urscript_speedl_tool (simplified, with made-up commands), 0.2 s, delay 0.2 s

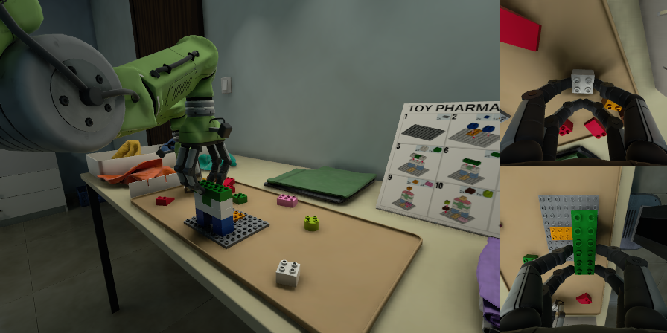R -103 164 514, 0 100 0, -70 0 -72, 29, tips 19 -21 146, 18 24 146, -18 23 146, -18 -22 146. L -189 243 762, 14 99 3, -19 0 98, 24, tips 18 18 145, 18 -22 146, -18 -5 145, -18 4 145. Base. Camera 1031, -1 24 97, 100 3 0

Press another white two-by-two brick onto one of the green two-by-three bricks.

right: speedl(in_tool([0.004, 0.004, -0.036, -0.01, 0.00, 0.04]), a=5)
right: rq_move(157)
right: set_thumb([0.000, -0.051, 0.000])
right: set_index([0.000, 0.046, 0.000])
right: set_middle([0.000, 0.046, 0.000])
right: set_ring([0.000, -0.057, 0.000])
left: speedl(in_tool([0.002, 0.000, -0.001, 0.00, 0.00, 0.00]), a=5)
left: rq_move(236)
left: set_thumb([0.000, 0.000, 0.000])
left: set_index([0.000, 0.000, 0.000])
left: set_middle([0.000, 0.000, 0.000])
left: set_ring([0.000, 0.000, 0.000])
set_base([0.000, 0.000, 0.00])
